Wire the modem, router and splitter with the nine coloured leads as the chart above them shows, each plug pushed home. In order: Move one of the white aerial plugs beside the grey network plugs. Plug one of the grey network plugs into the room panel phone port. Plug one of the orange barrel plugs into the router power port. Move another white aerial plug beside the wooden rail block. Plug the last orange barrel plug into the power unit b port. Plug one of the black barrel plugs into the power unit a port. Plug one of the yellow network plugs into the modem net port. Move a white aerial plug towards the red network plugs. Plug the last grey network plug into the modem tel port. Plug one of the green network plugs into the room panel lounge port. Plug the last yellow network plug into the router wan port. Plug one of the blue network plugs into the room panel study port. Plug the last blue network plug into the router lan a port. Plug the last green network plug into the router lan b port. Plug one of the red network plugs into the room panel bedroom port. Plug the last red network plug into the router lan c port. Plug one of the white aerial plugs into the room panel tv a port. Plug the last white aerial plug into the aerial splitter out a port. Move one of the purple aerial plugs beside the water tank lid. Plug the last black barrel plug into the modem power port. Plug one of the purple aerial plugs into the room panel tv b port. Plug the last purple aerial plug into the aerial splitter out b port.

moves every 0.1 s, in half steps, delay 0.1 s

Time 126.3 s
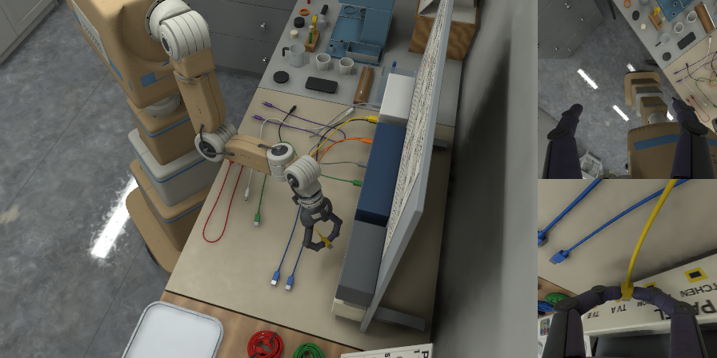C555 R526771393529589464578499562009t500486629i500512630e454734450 L445652613500600500557500418126t500575646i500426647e393597593

R490400566498486499500e477492465
R503416579497484498500e485490463
R515432594498478499500e499492474
R526454603499474497500
R535472608501472498500
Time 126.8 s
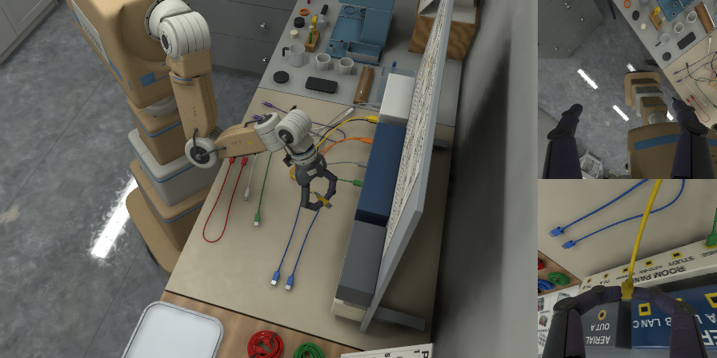C555 R526749411535588467568500573009t500486629i500512630e449732443 L445653613500600500557500418126t500575646i500426647e393597593

R539486608502472501500
R544494609502470501500
R551502601503466499500
R556508588503466499500
R556518555503470499500
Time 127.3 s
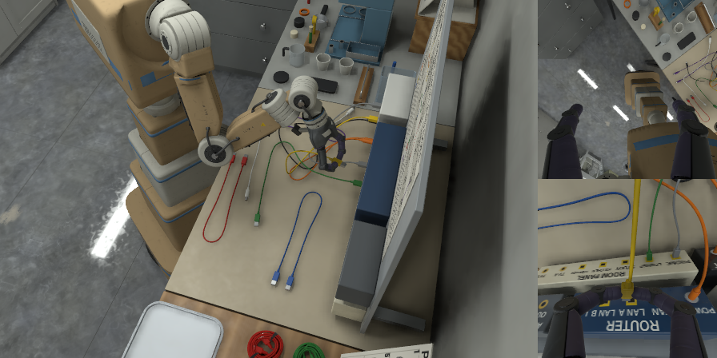C555 R538746439543587477547501588009t500486629i500512630e456732445 L445653613500600500557500418126t500575646i500426647e393597593

R553522521501476498500
R536516503501484498500
R515506498
Rt500515490i500477484
Rt500511493i500482489
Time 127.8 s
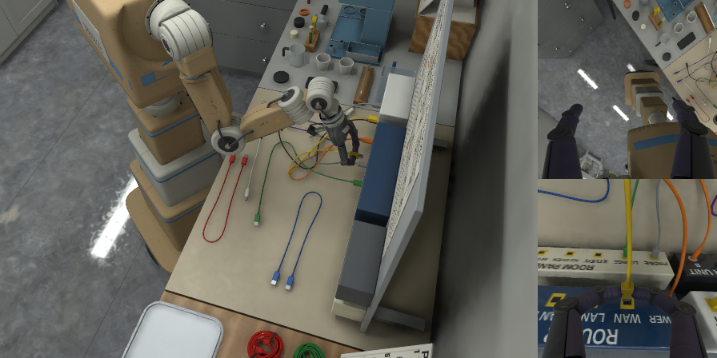C555 R549751446546588486530500595009t500486629i500512630e463733454 L445652613500600500557500418126t500575646i500426647e393597593

Rt500507496i500487493
Ri500489494
R500498500t500507496
R504498500501496498500
R509498501502494497500
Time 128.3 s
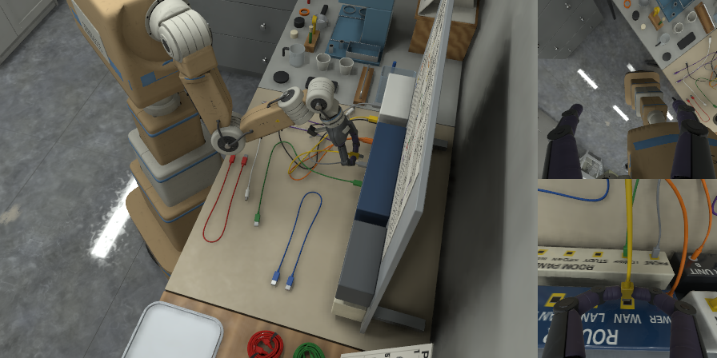C555 R549751446546588486530500595010t500486629i500512630e463733455 L445652613500600500557500418126t500575646i500426647e393597593

R510498499
R509498496
R509496496
R511496497
R508494498
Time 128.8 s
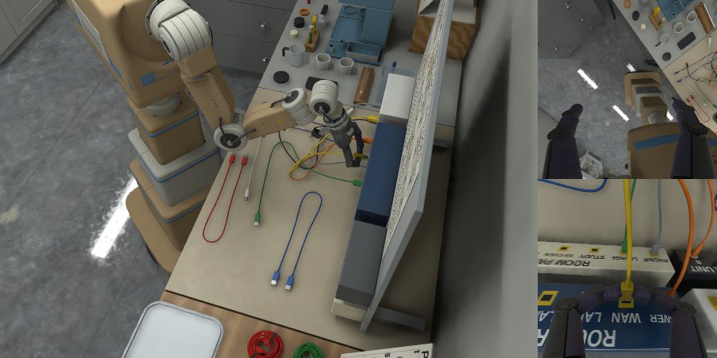C555 R552752446548587488528498596010t500486629i500512630e465733458 L445652613500600500557500418126t500575646i500426647e393597593

R507496497t500508496i500488493
R507496497t500510494i500485491
R507496497t500511493i500482489
R505496499t500513492i500480487
R507496497t500514491i500478485
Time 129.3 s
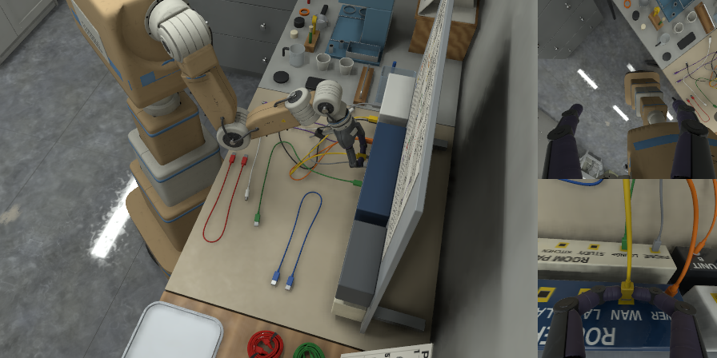C555 R554751445547587488528498596010t500486629i500512630e467732458 L445653613500600500557500418126t500575646i500426647e393597593

R509496496t500516490i500476483
R512496496
R515496495
R518496494
R515496495
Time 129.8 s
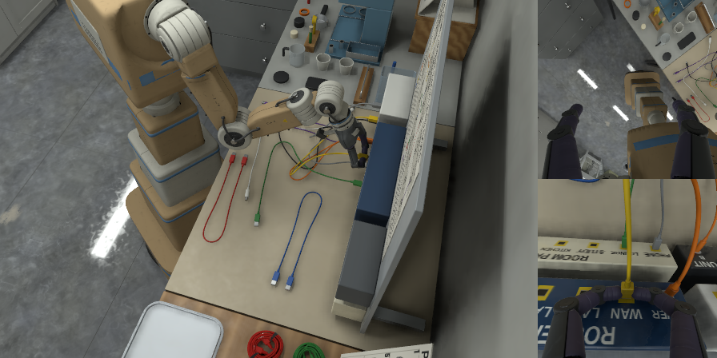C555 R556751445547587488528498596010t500486629i500512630e468732458 L444653613500600500557500418126t500575646i500426647e393597593

R515496495
R515496495
R515496495
hold
hold
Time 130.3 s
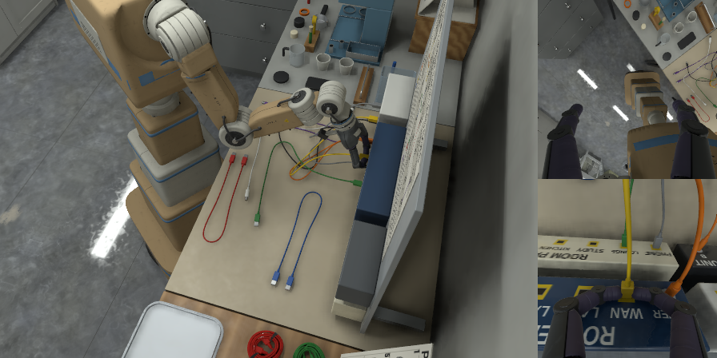C555 R556751445547587488528499596010t500486629i500512629e469731458 L444653613500600500557500418126t500575646i500426647e393597593

R507498497
R500498500500500500500t500512493i500480488
Rt500504498i500492497
Rt500499500i500501500
Rt500497500i500503500
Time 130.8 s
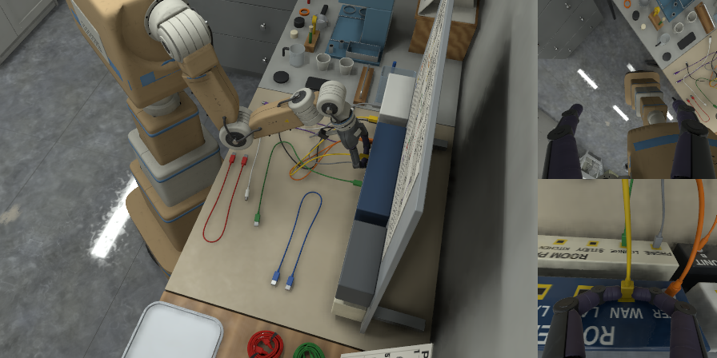C555 R556751445547587488528499596010t500486629i500512629e469731457 L445653613500600500557500418126t500575646i500426647e393597592

Rt500495500i500505500
R498498499
hold
Rt500497501
R496494500
